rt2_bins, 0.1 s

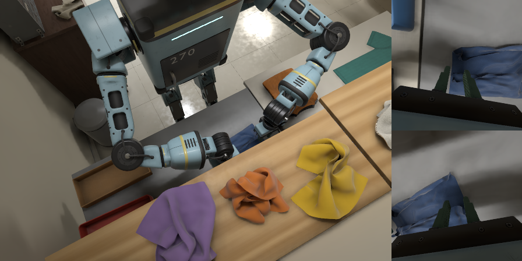R 439 -64 52, 18 4 -98, 0 -100 -4, 30. L 402 150 50, 6 -5 -100, -1 -100 5, 30. Base. Camera 610 -234 1045, -35 13 -93, 47 88 -6

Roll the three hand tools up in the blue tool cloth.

0 137 130 128 126 119 129 186 131 126 129 131 122 128 186 128 128 128
